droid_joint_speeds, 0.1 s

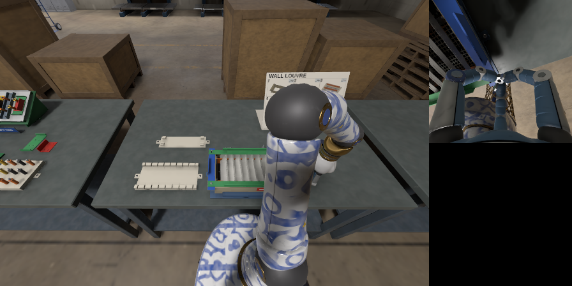R joints -18 28 -68 120 33 53 74, 354 -233 956, 2 0 -100, -80 -60 -1, 10, tips 0 -15 132, 10 6 131, -10 7 132. Torso joints 522. Base. Head 0 49. Camera 18 152 1544, 66 0 -75, 0 -100 0

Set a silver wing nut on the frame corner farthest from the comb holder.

[-0.30, -0.25, -0.14, 0.31, -0.18, -0.23, -0.10, 1.00, 0.000, 0.000, 0.000, 0.000, 0.000, 0.000, 0.000, 0.000, 0.000, 0.000, 0.000, 0.000, 0.00, 0.00, 0.00]
